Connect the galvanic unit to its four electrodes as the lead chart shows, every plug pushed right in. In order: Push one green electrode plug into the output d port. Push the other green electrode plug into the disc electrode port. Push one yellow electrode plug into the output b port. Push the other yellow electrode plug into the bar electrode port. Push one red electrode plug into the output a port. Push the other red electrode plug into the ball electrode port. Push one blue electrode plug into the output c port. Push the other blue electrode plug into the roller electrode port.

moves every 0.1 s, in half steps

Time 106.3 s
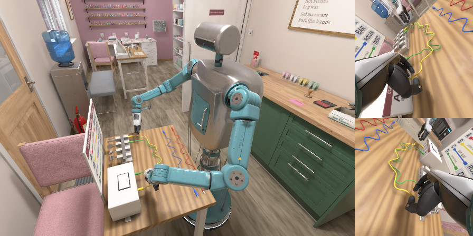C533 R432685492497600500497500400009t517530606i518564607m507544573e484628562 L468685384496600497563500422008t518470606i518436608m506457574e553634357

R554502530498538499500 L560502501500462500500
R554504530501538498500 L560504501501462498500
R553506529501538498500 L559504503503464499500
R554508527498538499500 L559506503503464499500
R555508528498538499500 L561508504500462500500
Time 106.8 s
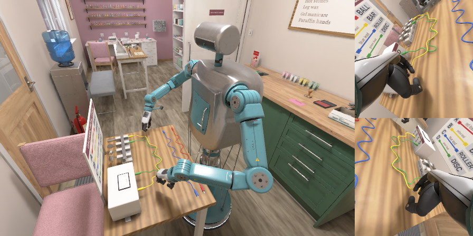C533 R446686500497600501463500407009t517530606i518564607m507544574e498623577 L484685384497600498585501447008t518470606i518436608m506457574e574634355

R554508530500538500500 L561510504500462500500
R553510529500538500500 L559510503501464498500
R554510527501538498500 L560510501501464498500
R554510527501538498500 L559510503500462500500e573510546
R555510528500538500500 L559510503500462500500e572512557
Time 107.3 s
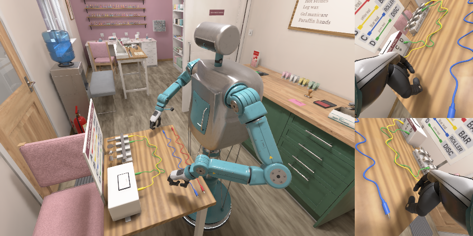C533 R460688507498600501434500425009t517530606i518564607m507544574e515622584 L500688385498600498598501479008t518470606i518436608m506457574e593634362

R554510530500538500500 L559512503501462498500
R554510530500538500500 L559512503501464498500
R553510529501538498500 L559512503500464500500
R553512529503538499500 L559510503498462499500
R549510527502536501500 L555508503499464497500
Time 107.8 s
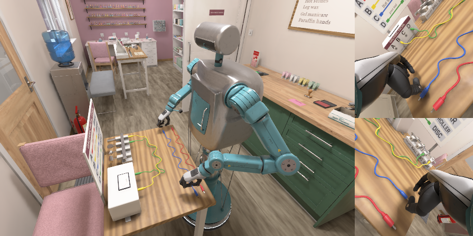C533 R474691515499600501412500452009t517530606i518564607m507544574e540626582 L515690386499600498599501513008t518470606i518436608m506457574e611635380

R545508525500532500500 L548508502501470498500
R533506519500522500500 L536506500500478500500
R520504510502514501500 L522504500498486499500
R509504505503508499500 L511502501
R506502501501504498500 L506502501500498500500
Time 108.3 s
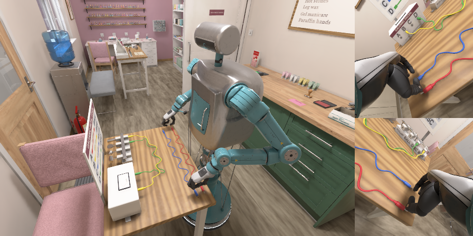C533 R482692519499600502405500470009t517530606i518564607m507544574e556626576 L524692386501600498595500531008t518470606i518436608m506457574e619633392

L502502501500498500500
hold
hold
L500500500
hold
R504506500 L504504502
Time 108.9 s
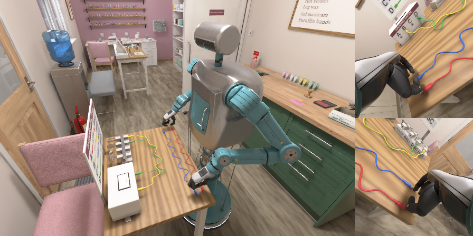C533 R482692519500600502405500470009t517530606i518564607m507544574e556626576 L524692386501600498595500532008t518470606i518436608m506457574e619633393

R514516498 L512516511500502500500
R527528496500498500500 L521528520
R536534496 L529536526502504501500
R534536495500498500500 L526536524
R520530497 L515530514
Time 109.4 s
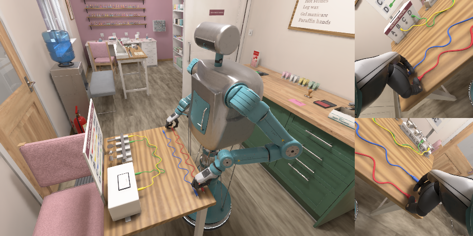C533 R489699518499600502405500469009t517530606i518564607m507544574e562626572 L529699391500600499596500530008t518470606i518436608m506457574e622631397

R504524500 L504524504
R498518499 L500518500
R498514499 L500514500
hold
R502506501i499501501 Li499499500
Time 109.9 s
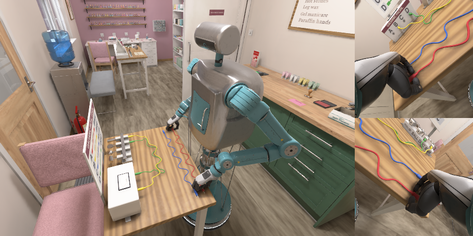C533 R489703518499600501405500469008t517530606i518563607m507544574e563627571 L530703391500600499596501530008t518470606i518437607m506457574e622632399

Rt501501500i500500501 Lt499499500i499501500
Rt501505500i500497501 Lt500495500i500504501
hold
Ri500496501 Li500504500
Ri501496501 Li501505500
Rt499502501i500496501
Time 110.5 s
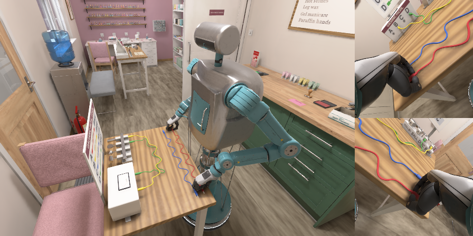C533 R489703518499600501405499469002t518535606i518560607m507544574e563627571 L530703391500600499596501530001t518465606i518441607m507457574e622632399

Rt500500501i500501501 Lt500498498i501504498
Rt500503498i500496498m500500499 Lt501490494i502510494m500500497
Rt501510493i502489494m500500497 Lt502483489i503515490
Rt502516490i503483490 Lm500500497
Rm500500497 Lt502484491i503516491m500500497
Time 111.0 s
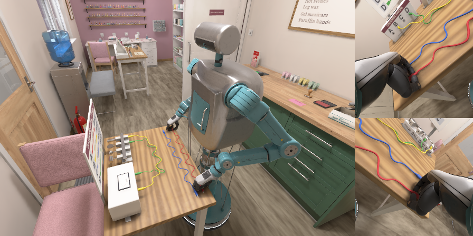C533 R489703518499600501405499469000t518537604i519558606m507544571e563627571 L530703391500600499596500530000t518463604i519443606m507457571e622632399

Rt502516491i503484491m500500497 Lm500500497
Rt502515492m500500497 Lm500500497
Rm500500497 Lm500500497
Rm500500497
Lm500500497
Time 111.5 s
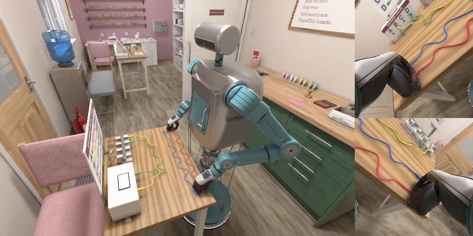C533 R489703518499600501405499469000t518538604i519558606m507544567e563627571 L530703391500600499596501529000t518463604i519443607m507457566e622632399

R498502499501498498500m500500497 L496500498498502499500
R490494488501490498500 L487492495499510497500
R475482474500482500500 L471480492501518498500m500499498
R462468460500474500500i503484490m500501498 L457470487502526501500
R457462451499468497500 L449468485502530501500
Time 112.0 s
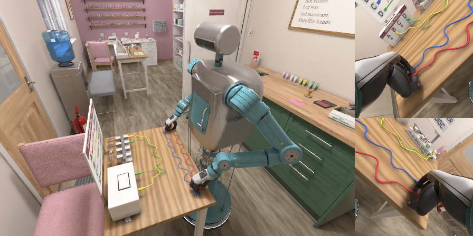C533 R484699513499600501409499458000t518538605i519557607m507544563e554629574 L524699390500600499598500518000t518463605i519443607m507456563e618632388

R455464448499464497500 L446474484500536500500
R453468447498462499500 L443482484501538498500
R453468447498460499500 L444488483503538499500
R453470447499460497500 L444488483503538499500
R452472449499460497500 L444488483502538501500
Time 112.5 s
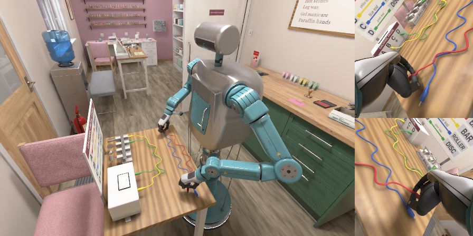C533 R473691499500600501429501429000t518538605i519557607m507545562e525631578 L510694386501600499599499484000t518463605i519443607m507456563e601630363

R452474449498460499500 L442488482502538501500
R451478446498460499500 L442490482503538499500
R450484443498460499500 L441492484503540499500i504516489m500499500
R450492443498460499500 L441494484502540501500
R450498443498460499500 L439494483502538501500
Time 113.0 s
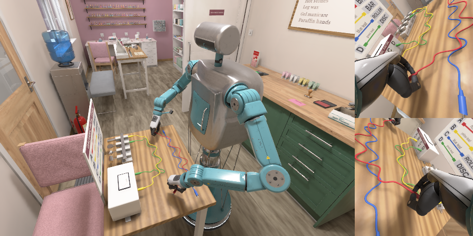C533 R460686485500600501459501409000t518538605i519557607m507545562e502633571 L495692381501600500587499451000t518463605i519443607m507455563e581626350

R450502443498460499500 L439496483503538499500
R451504442499460497500 L438498484501538498500
R449506441499460497500 L438498484500538500500
R448506442498460499500 L438498484502538501500
R450506443498460499500 L439498483502540501500
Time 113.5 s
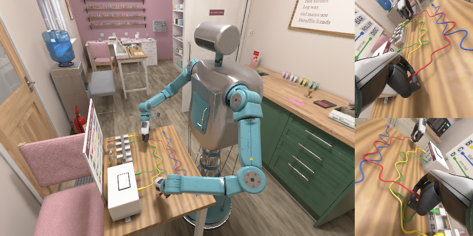C533 R447687470501600501495501400000t518538605i519557607m507545562e484634553 L478692377501600501565499424000t518463605i519443607m507455563e561629351

R451508446498462499500 L441498484500540500500
R451514455498462499500 L443500484500538500500
R456518467499464502500 L451500486500534500500
R468516479499472502500 L465502489500526500500
R479512489500480500500 L477502493500518500500t503485492
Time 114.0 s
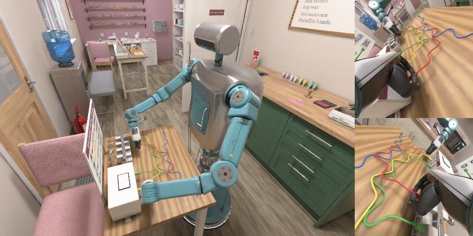C533 R435691459502600500527500404000t518538605i519557607m507545562e473632532 L465692373502600501538501408000t518463605i519443607m507455563e538628357

R488508496500488500500 L488500496498512499500
R494506499 L495500497
L496502498
R498502499t504515492i504484489 L498500499500500500500
hold
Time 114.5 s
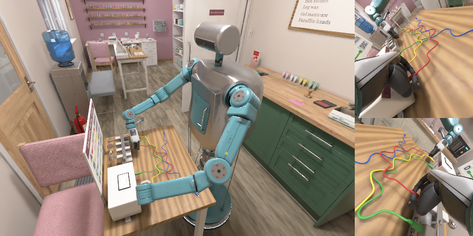C533 R433692458502600500532500405000t518538605i519557607m507545562e472631528 L463692372502600501533500406000t519463605i519443607m507455563e534627359

R500500500500498500500 L500500500
hold
hold
hold
R497500501 L496500498500504500500
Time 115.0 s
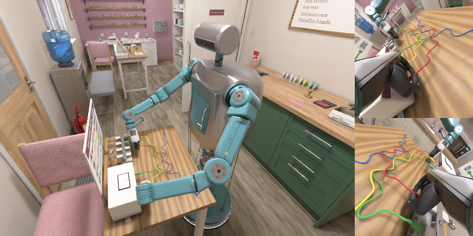C533 R433692458502600500533500406000t520537605i519557607m507545562e472631528 L463692372502600501533500406000t519463605i519443607m507455563e534627359

R494500499501502498500 L490500497500506500500
R492498498 L487500498
R492498498 L492500498500502500500
R493498496 L492500498
R493500496 L492500498i504517488
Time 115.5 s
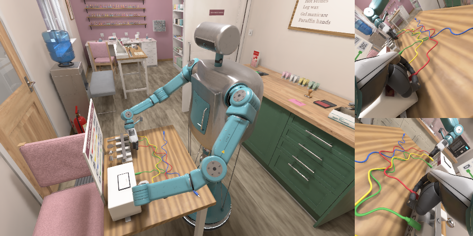C533 R432692458503600501532500405000t520537605i519557607m507545562e471630526 L461692372502600501530500405000t519463605i519443607m507455563e530626361

R493500496 L493500496
R492500498 L491500495
R490500497 L491500495
R487500498t500515492 L488498496
R487500498 L488498496
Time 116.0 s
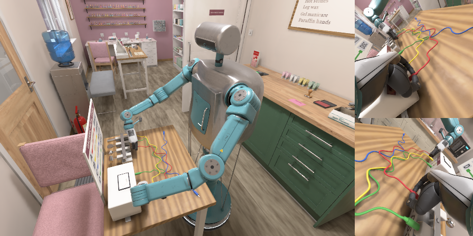C533 R431692458503600501533500406000t521537605i519557607m507545562e470629524 L459692371502600501530500405000t519463605i519443607m507455563e528625362

R498500499500500500500 L500502500
L504502500
R497500501
L500500500
hold
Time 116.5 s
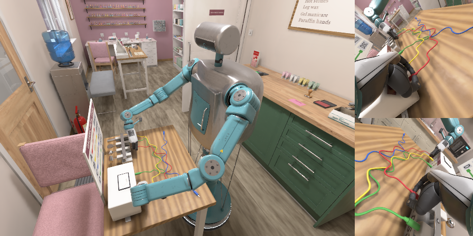C533 R431692458503600501533500406000t520537605i519557607m507545562e470630525 L460692371502600501530500405000t519463605i519443607m507455563e528625362

Lt501485493
R497498501 L500500500
R503498504
R506498505499502502500i504483488
R508500506
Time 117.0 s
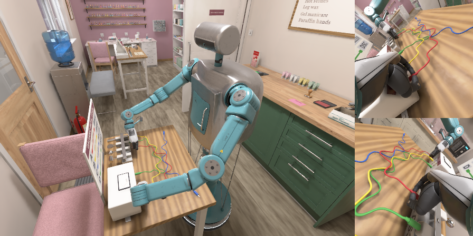C533 R432692458502600500532500405000t519537605i519557607m507545562e471630526 L460692371502600501530500405000t518463605i519443607m507455563e528625362

R507500504500500500500 L500498500
hold
R502500501
hold
L500500500
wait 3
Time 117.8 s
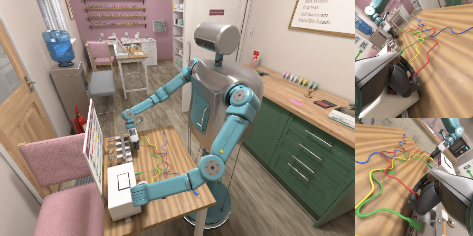C533 R433692459502600501532500405000t519537605i519557607m507545562e471630527 L460692371502600501530500405000t518463605i519443607m507455563e529625361

R502500496500494500500
R501500494500488500500
R496500494500490500500
R495500497
R492502498
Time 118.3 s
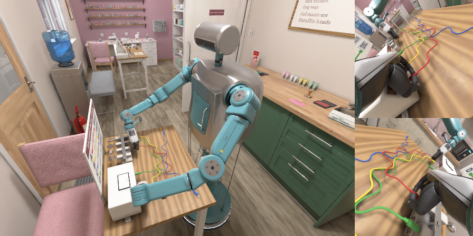C533 R432692458502600501538500407000t519537605i519557607m507545562e470629525 L460692371502600501530500405000t518463605i519443607m507455563e529625361

R492500498
R491500495
R493500496
R493500496
R492500498
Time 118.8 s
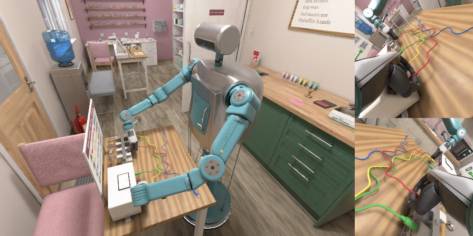C533 R430692457503600501538500407000t519537605i519557607m507545562e469629522 L460692371502600501530500405000t518463605i519443607m507455563e529625361

Rt500514493
hold
hold
R491498500499500502500 L495500497499502502500
R487498500498500504500 L489500495498504504500
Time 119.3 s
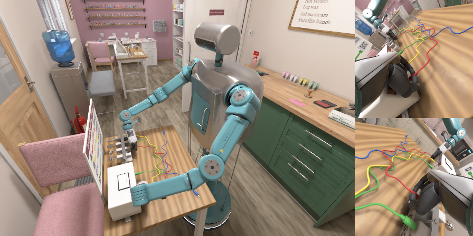C533 R430692457502600500538500408000t519537605i519557607m507545562e469628522 L459692371501600500529500404000t518463605i519443607m507455563e528625362

R485498499499500506500 L484498492499502506500
R483498498499502506500 L480496490498502508500
R481498497497502505500 L477496488496502507500
R479498496 L475498487497502505500
R479498498498500504500 L477498488497500505500t501484490i504516490
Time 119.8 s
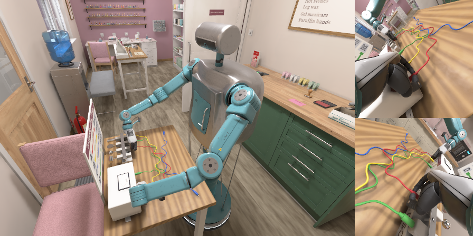C533 R428692457498600499538500408000t520537605i519557607m507545562e469628522 L457692370497600499526500404000t520463605i519443607m507455563e526624363

R479496496 L479496489
R484498496501502503500 L479496487500500504500
hold
L483496489499498502500
hold
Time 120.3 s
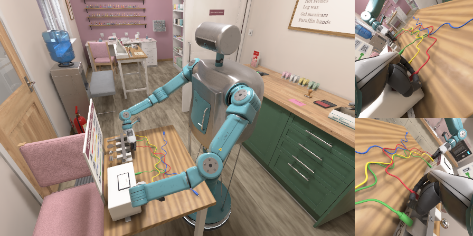C533 R428691457497600499538501408000t519537605i519557607m507545562e469628521 L457692370495600499526500403000t522462605i519443607m507455563e526625363

R485498499
hold
R488498501 L487498491
R495498502 L496498496
R499500502 L503498499
R503500504 L506498501
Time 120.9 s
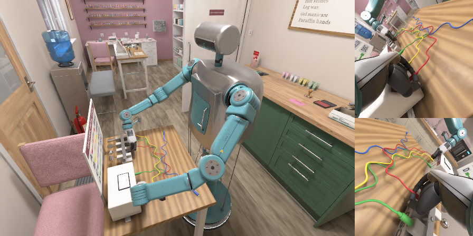C533 R428692457496600499538501407000t519537605i519557607m507545562e469629523 L457692370495600498526500403000t521462605i518443607m507455563e528625362

R503500504 L506500501
hold
hold
Rt500511495i503486491 Lt500488493i503513492
Rt500504498i501495497 Lt500496498i501505498
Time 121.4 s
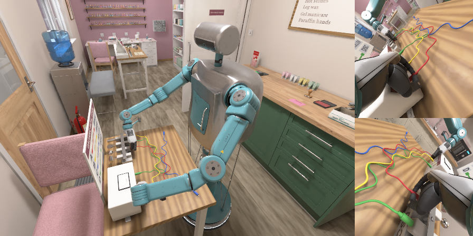C533 R428691457496600499538501407000t518537606i519557607m507545562e470629524 L457692370495600498527500404000t520463605i518443608m507455563e529626361

Rt500499500i500501500 Lt500501500i500499500
R502500501 Lt500501500
Rt501498500i500501499 Lt500502500i500499499
Rt501497501i500501499 Lt501502501i500499499
Rt501497500i500502500 L502500501t501503500i500498499
